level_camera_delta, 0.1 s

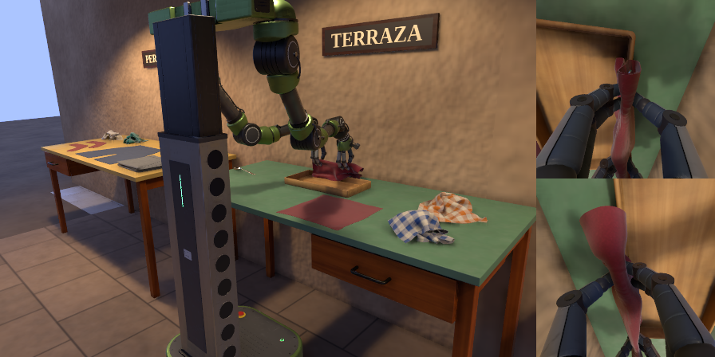R 365 469 1889, 7 100 6, -71 9 -70, 8, tips 0 -17 144, 12 1 148, -12 14 145. L 248 469 1999, 6 100 7, 70 -9 71, 0, tips 0 10 145, 12 -6 147, -12 -6 147. Base. Camera 1355, -1 26 96, 100 4 0

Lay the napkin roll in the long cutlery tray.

R494512494498500502492t500507498i500490495m500499499 L494512494498500502500t500490496i500509496m500510495 B500500500
